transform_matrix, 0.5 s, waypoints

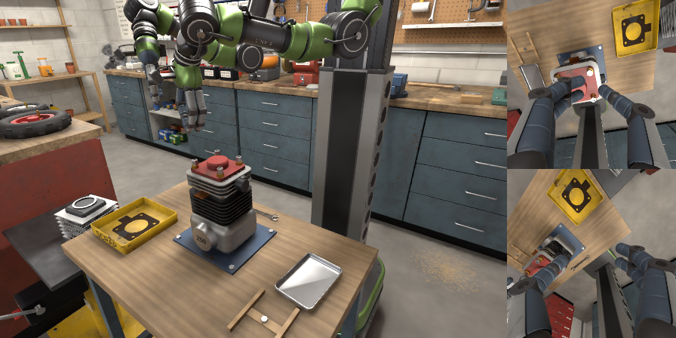R 535 -335 384, 0 0 -100, -59 -81 0, 70, tips 0 -45 145, 12 43 147, -12 43 146. L 584 -146 344, 8 -2 -100, -29 -96 0, 20, tips 0 19 145, 12 -18 146, -12 -18 146. Base. Camera 1027 395 549, -70 -56 -44, -61 79 -4
right matrix: 0.806 -0.592 0.001 0.535 -0.592 -0.806 0.001 -0.335 0.001 -0.001 -1.000 0.384; gripper: 0.070; thumb: 0.000 -0.045 0.145; index: 0.012 0.043 0.147; middle: -0.012 0.043 0.146
left matrix: 0.953 -0.292 0.077 0.584 -0.291 -0.956 -0.024 -0.146 0.081 0.000 -0.997 0.344; gripper: 0.020; thumb: 0.000 0.019 0.145; index: 0.012 -0.018 0.146; middle: -0.012 -0.018 0.146
base: 0.000 0.000 0.000

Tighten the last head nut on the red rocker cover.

right matrix: 0.806 -0.592 0.002 0.535 -0.592 -0.806 0.001 -0.334 0.001 -0.002 -1.000 0.385
left matrix: 0.959 0.277 0.067 0.513 0.276 -0.961 0.019 -0.066 0.070 0.001 -0.998 0.278; thumb: 0.000 0.018 0.145
